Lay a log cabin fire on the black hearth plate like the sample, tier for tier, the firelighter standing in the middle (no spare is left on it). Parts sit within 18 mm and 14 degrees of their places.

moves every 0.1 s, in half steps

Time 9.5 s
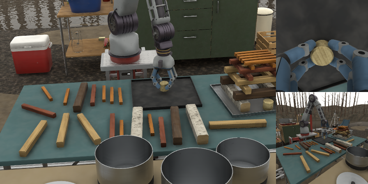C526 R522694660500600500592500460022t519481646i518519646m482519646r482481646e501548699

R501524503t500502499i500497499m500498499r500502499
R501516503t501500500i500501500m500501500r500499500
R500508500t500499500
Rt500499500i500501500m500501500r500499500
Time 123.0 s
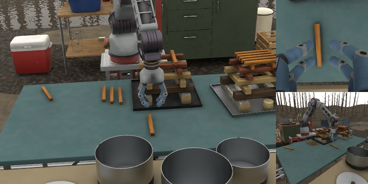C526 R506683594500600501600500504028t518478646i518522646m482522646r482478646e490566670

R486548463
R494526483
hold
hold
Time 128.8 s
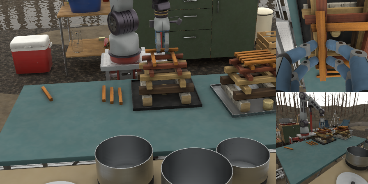C526 R521654674500600500503500400015t518484646i518515646m482515646r482485646e480535737

Rt500497500
R498494499t500498500i500503500m500503500r500497500
R494464499500502500500i500502500r500498500
R484434500500506500500t500498500i500503500m500502500r500498500
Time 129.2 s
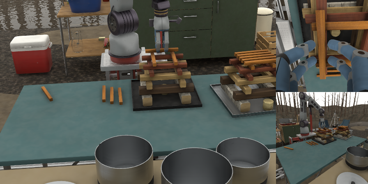C526 R521651674500600500503500400022t518481646i518519646m482519646r482481646e479534739

R450438500500514500500t500497500i500503500m500503500r500497500
R415462496500520500500
R396488497500524500500
R391504499499526502500
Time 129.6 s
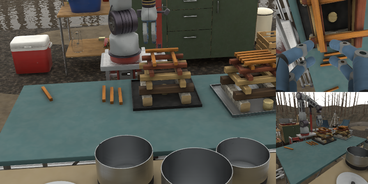C526 R505642674501600500489500401028t518478646i518522646m482522646r482478646e473535751

R391518499501526503500
R391524499501524503500
R392528497501524503500
R392530497499524502500
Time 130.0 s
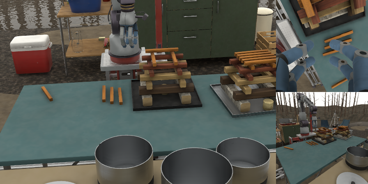C526 R482647673501600500471501404028t518478646i518522646m482522646r482478647e475535754

R393534495499526502500
R394534498501526503500
R394538498501524503500
R394538498499524502500
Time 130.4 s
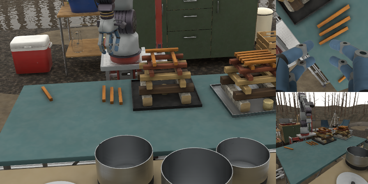C526 R460654673501600500454501411028t518478646i518522646m482522646r482478647e477534746

R394540498499526502500
R395540496501526503500
R395544496501524503500
R396544497501524503500
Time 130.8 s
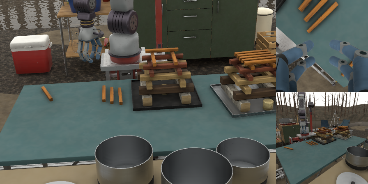C526 R437662672501600500438501421028t518478646i518522646m482522646r482478647e470535733

R396544497501526503500
R396546497501526503500
R396548497499524502500
R399548496499524502500
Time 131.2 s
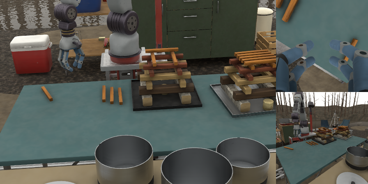C526 R415671672501600500425501434028t518478646i518522646m482522646r482478647e456539720

R399550496501524503500
R401552497501524503500
R405552497499524502500
R412550497499524502500
